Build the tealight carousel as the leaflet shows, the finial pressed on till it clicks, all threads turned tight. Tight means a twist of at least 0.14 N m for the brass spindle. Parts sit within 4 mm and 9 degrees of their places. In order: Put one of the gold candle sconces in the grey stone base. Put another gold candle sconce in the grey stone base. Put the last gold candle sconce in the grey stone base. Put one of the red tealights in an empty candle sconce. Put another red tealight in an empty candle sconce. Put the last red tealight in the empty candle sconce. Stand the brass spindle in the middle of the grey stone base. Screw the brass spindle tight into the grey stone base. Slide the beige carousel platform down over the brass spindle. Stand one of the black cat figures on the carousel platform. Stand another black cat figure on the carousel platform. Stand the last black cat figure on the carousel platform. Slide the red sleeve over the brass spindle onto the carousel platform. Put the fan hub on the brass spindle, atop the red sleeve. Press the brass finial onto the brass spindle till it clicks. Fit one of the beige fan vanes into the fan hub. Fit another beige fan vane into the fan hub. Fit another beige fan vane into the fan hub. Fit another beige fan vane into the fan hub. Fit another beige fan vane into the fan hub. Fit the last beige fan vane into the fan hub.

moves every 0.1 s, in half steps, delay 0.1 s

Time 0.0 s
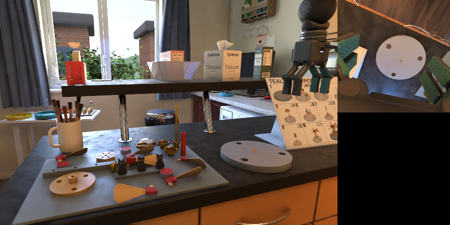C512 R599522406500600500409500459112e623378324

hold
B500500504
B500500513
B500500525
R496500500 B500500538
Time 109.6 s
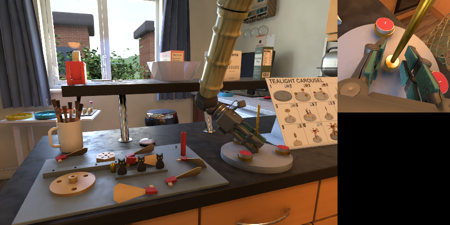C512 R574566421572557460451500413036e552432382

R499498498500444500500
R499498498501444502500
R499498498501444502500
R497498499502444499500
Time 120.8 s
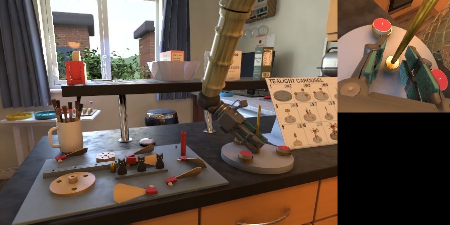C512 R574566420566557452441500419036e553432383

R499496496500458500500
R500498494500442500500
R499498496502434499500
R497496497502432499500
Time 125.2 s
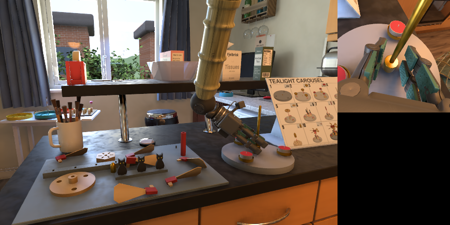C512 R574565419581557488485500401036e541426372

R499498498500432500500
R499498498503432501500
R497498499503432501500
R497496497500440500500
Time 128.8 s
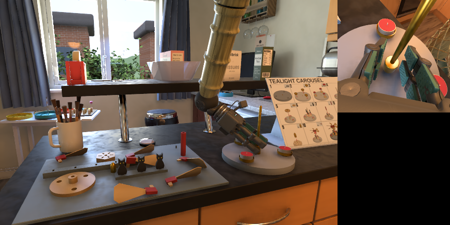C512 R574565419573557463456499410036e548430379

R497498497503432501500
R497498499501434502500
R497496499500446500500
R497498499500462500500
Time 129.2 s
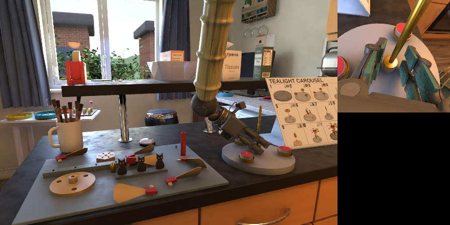C512 R575565418582558501502499400035e536424366

R497500499500480500500
R497500499502492499464
hold
hold
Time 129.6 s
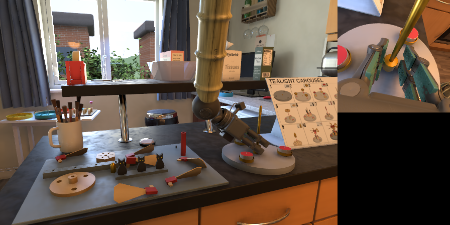C512 R574565419581557513516500401025e530423360

R502498493498502501500
R502498495498504501500
R502498495500510500500
R502498495500518500500
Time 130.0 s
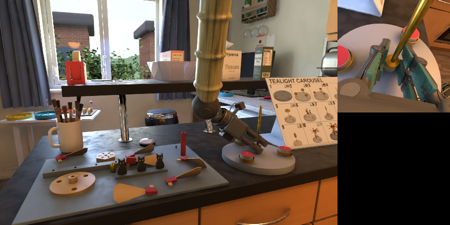C512 R574565419581557512514500401024e531422360

R502498495500528500500
R502498495500534500500
R502498495500534500500
R504500494498536501500
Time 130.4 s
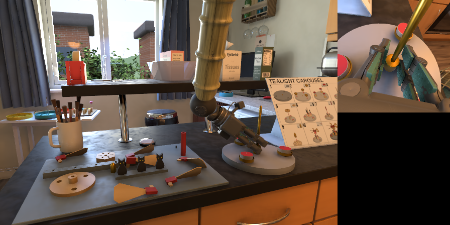C512 R574565419582557495494500400025e535424365

R504500494498536501500
R504500494500536500500
R502500495500536500500
R502500493500536500500
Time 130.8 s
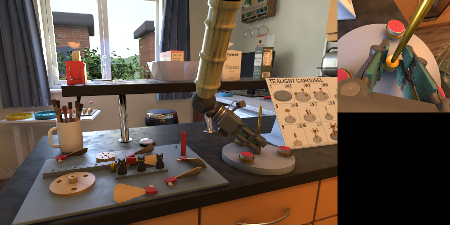C512 R574565419578558475469500405024e542427373

R502500493500536500500
R502500495498534501500
R502500495498528501500
R502500493500522500500
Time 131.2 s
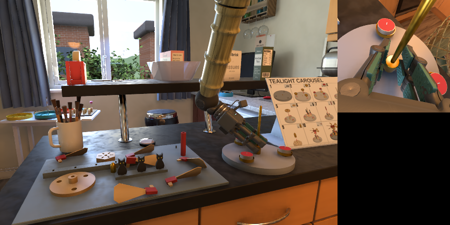C512 R574565419569558456447499415024e548430379

hold
hold
R500500496499504498515
hold
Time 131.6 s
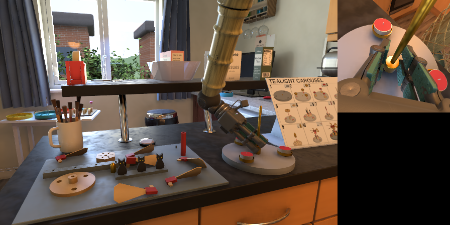C512 R574565419566558453442500419024e551431381

hold
hold
R497494499
R491482504
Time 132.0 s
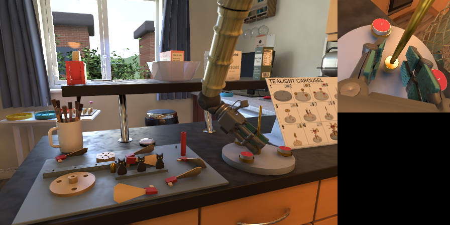C512 R574565419566557451441500420040e551431381

R483464511499498503500
R476446516494494507500
R475432514485488517500
R481428505468472534500
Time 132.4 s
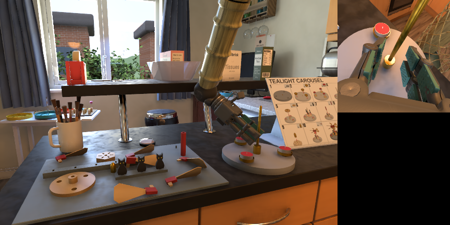C512 R570556421565558451443495418040e552427380

R480432493452458549500
R462452474446450555500
R438476462448448559500
R422492455449446561500
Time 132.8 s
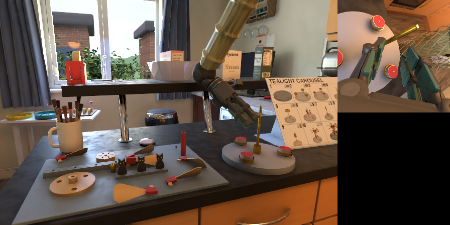C512 R563544418558564450482450415040e572417381

R418498450451446560500
R418500449453444561500
R418498449456444562500
R416500449458442562500
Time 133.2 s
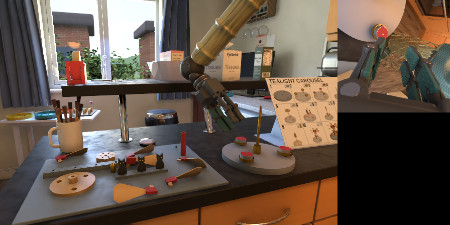C512 R545544408548570447542429444040e589420388

R416502449458442564500
R414502450461440565500
R415502454463440566500
R413504454468440566500
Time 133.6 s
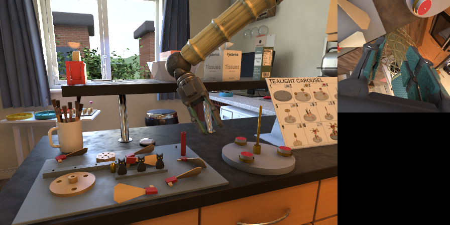C512 R527544398538574445587451494040e598430395

R412506457471440567500
R413506459471438567500
R412506461472436567500
R411508464477436567500
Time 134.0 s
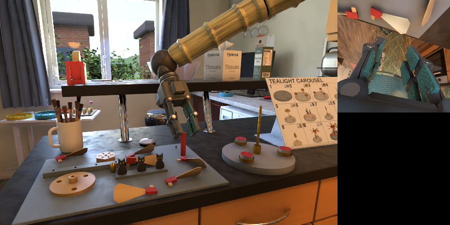C512 R508545389527577443590501544040e598443401

R410510467479436568500
R408512469482436569500
R409512471485436570500
R408514474486436570500
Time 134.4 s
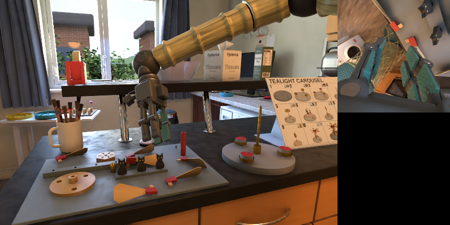C512 R489547383516579441546547576040e591453404

R406514474488436569500
R405516477493436569500
R404516480495436571522
R406516479498434572500
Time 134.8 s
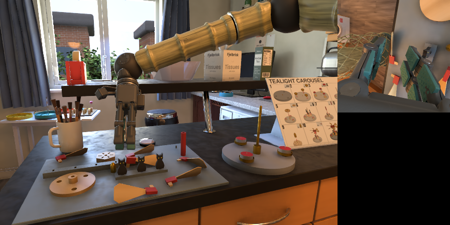C512 R468549378504579439477560577040e581463406

R406518479500434571500
R406518479502438570500
R410516479505440567500
R424514482506450558500
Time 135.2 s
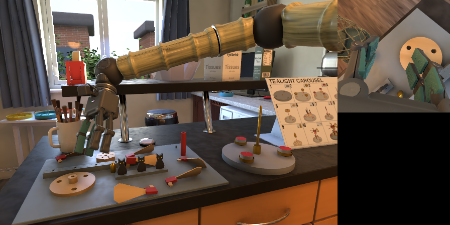C512 R448553375493578438419532550062e570474405

R438512485506460547500
R457510489505472535500
R475508491504484520500
R489504494502494510500
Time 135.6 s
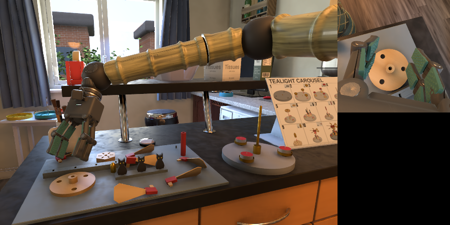C512 R436554372486577438403502525062e562482403

R497502497
hold
hold
hold
R499504498500500500476
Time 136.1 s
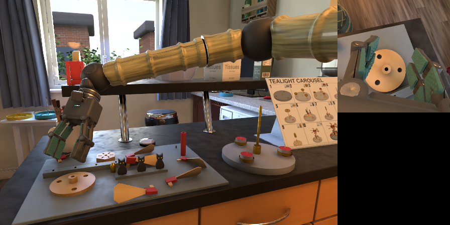C512 R436555372484577438403499524062e562483403

R503518501
R504536505499500498500
R504550505
R501554502e490518497
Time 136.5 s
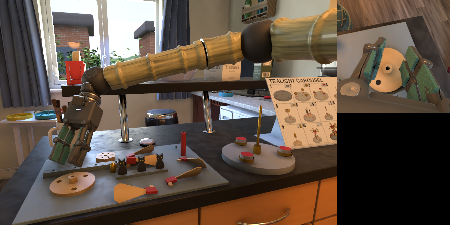C512 R436559372485577438403500524038e561485403

R500544500
R499528498
hold
R502504499
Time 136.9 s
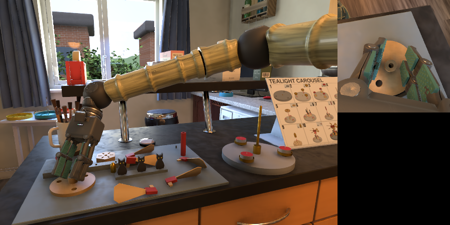C512 R436569373485576437403500524038e560489402

R500500500500500500462
hold
R499498498
hold
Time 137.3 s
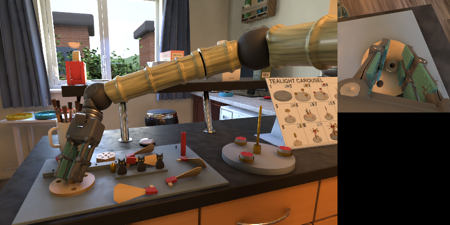C512 R436569373485576437403500524020e560489402

hold
hold
R502480499
R504458500
R525438509
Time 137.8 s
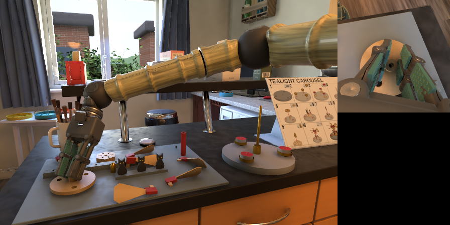C512 R436566373485576437403500524020e560488403

R550428519
R574426529
R586430533
R589432536
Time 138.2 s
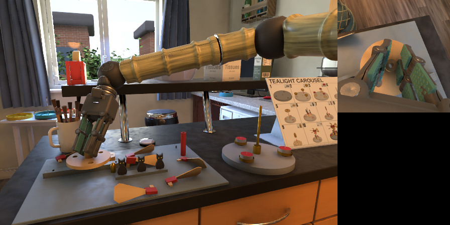C512 R449552378484577438403500524020e572482406

R591430535
R591430535
R591432535499500498500
R594438538
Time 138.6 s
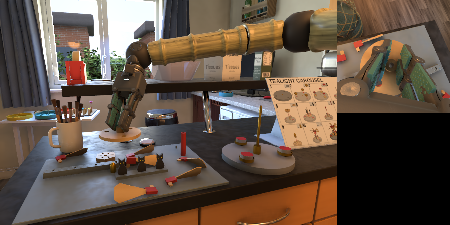C512 R468537386484577438403500524020e593477410

R597442539
R599446539
R599448539
R601454540
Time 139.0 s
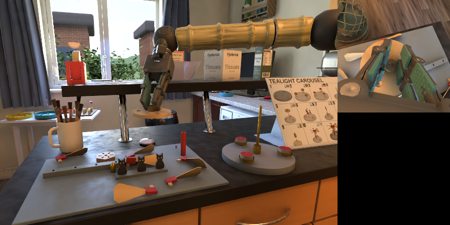C512 R489524395484577438403500525020e614476410

R604462541
R607470542
R609476543499500498500
R609482543
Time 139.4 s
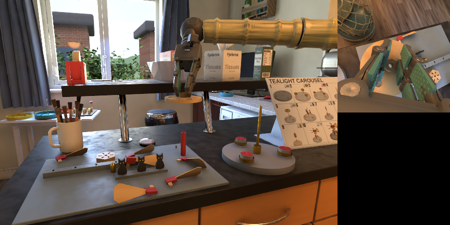C512 R512517404484576438403500525020e634479408

R609486543
R609488543
R607492544
R599500539
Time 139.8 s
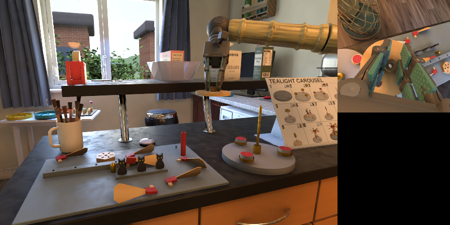C512 R536514414484576437403500525020e653486403

R583510530
R547522516
R514528503
R496522495
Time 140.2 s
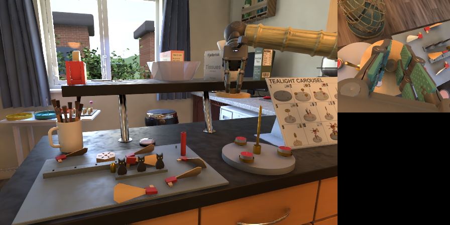C512 R551517421484576437403500525020e663492399

R494510491
hold
hold
hold
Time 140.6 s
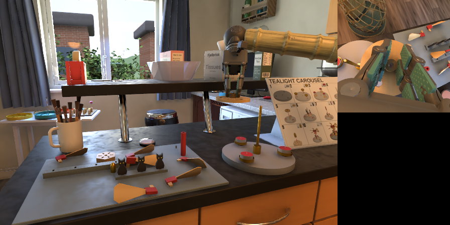C512 R551520421484576437403500525020e663492399

hold
hold
hold
R495498493
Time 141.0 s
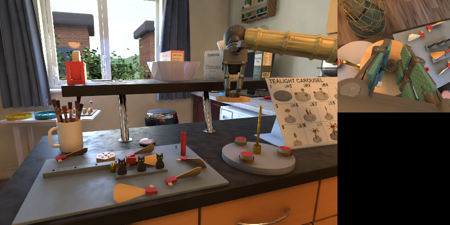C512 R551519420484576437403501525020e663492399

R494498491
hold
hold
hold
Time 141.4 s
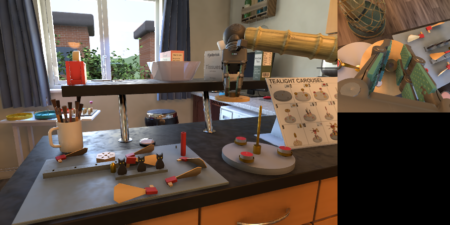C512 R550519419485576437403501525020e663492399

hold
R519504499
R540506497
R561506496
